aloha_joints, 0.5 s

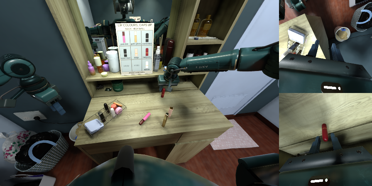R joints 110 39 -124 93 -93 57 -120, 569 -227 827, 33 -3 -94, 9 100 0, 36. L joints 87 68 -80 111 92 -98 11, 417 321 881, 0 0 -100, 52 85 0, 42. Torso joints 278. Base. Head -7 41. Camera 113 -10 1213, 75 -9 -66, -12 -99 0
[1.521, 1.181, -1.391, 1.929, 1.600, -1.703, 0.197, 0.38, 1.914, 0.680, -2.164, 1.617, -1.617, 1.002, -2.099, 0.32, 0.278, 0.000, 0.000, 0.000, -0.119, 0.720]

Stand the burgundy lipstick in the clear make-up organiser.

[1.521, 1.181, -1.391, 1.929, 1.600, -1.703, 0.197, 0.38, 1.914, 0.680, -2.164, 1.616, -1.617, 1.002, -2.099, 0.00, 0.278, 0.000, 0.000, 0.000, -0.119, 0.720]
